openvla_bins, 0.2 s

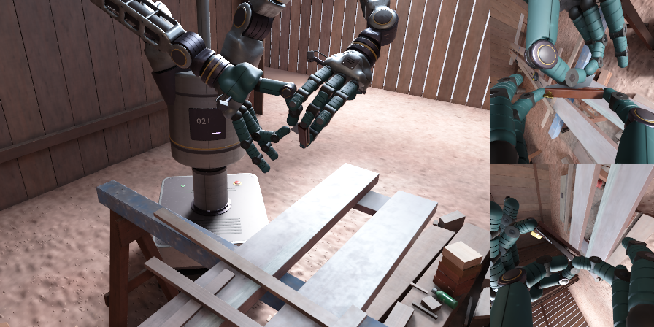R 122 -90 1081, 79 61 0, -48 63 61, 8, tips 0 -24 209, 37 125 232, 0 12 210, -37 125 232. L 161 -90 1042, -59 80 -13, 12 25 96, 133, tips 0 86 232, 37 -124 232, 0 -75 235, -37 -125 232. Camera 1393, 0 -89 -45

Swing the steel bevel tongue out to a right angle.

122 123 126 140 112 130 0 128 128 128 128 128 128 128 128 128 128 128 128 128 128 128 128 128 128 150 128 128 128 128 128 128 128 128 128 128 128 128
